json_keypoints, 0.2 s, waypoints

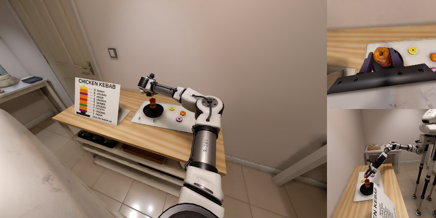R 821 480 190, 67 32 -67, 43 -90 0, 44. Base. Camera 244 43 608, 67 39 -63, 50 -86 0
{"arm": {"points": [740.1, 441.5, 270.5, 806.7, 508.6, 189.9, 834.3, 450.7, 190.1]}, "base": [0.0, 0.0, 0.000]}

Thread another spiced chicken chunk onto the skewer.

{"arm": {"points": [740.5, 440.6, 237.4, 808.0, 506.1, 156.9, 834.0, 451.5, 157.1]}}
